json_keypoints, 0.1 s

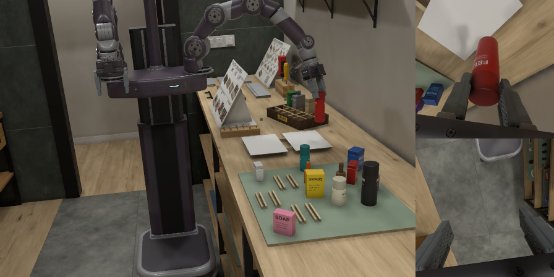R 307 -165 316, 0 0 -100, 0 100 0, 94. L 250 677 208, 30 19 -94, -54 84 -1, 39. Base. Camera 2012 41 705, -94 8 -34, 11 99 -7
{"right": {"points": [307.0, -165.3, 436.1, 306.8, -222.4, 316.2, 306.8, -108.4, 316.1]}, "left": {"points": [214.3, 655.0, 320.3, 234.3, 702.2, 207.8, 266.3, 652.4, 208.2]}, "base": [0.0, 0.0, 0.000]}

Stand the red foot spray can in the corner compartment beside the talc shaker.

{"right": {"points": [306.8, -165.3, 436.1, 306.7, -222.4, 316.2, 306.7, -108.4, 316.1]}, "left": {"points": [162.1, 670.5, 320.2, 183.1, 715.4, 207.7, 212.2, 670.7, 208.0]}, "base": [-0.2, 0.0, 0.000]}
